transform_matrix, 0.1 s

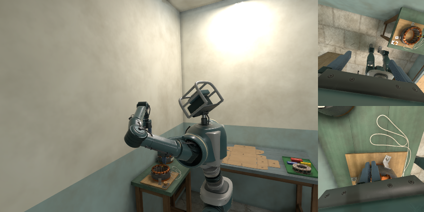R 481 -271 88, 1 0 -100, -98 -20 -1, 5. L 351 201 466, 0 0 -100, 0 -100 0, 110. Base. Camera -259 1061 791, 50 -86 -11, -87 -49 -5
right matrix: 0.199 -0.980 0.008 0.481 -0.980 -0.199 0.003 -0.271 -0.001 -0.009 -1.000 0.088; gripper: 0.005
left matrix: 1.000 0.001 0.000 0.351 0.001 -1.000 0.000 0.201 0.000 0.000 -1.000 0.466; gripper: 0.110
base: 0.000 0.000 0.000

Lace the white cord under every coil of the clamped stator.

right matrix: 0.199 -0.980 0.008 0.488 -0.980 -0.199 0.003 -0.311 -0.001 -0.009 -1.000 0.089; gripper: 0.000
